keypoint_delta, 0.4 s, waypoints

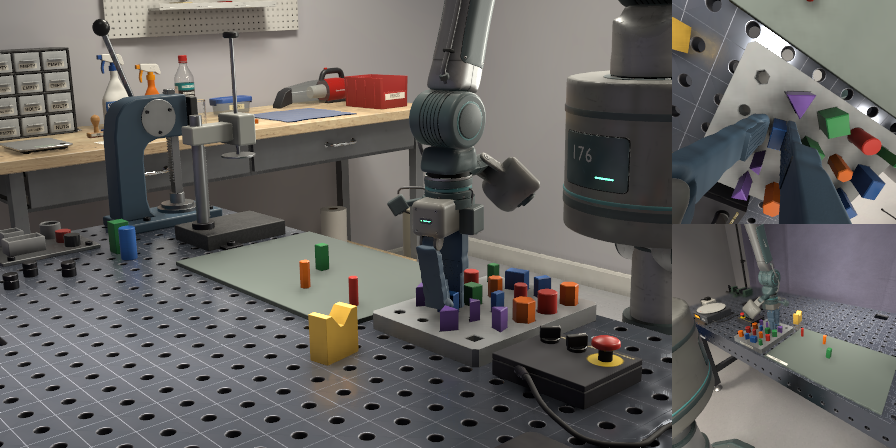R 143 384 1127, 1 100 2, 60 -2 80, 20. Base. Camera 425, -1 24 97, 100 4 0

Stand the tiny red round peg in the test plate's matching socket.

R502455501 B500500500
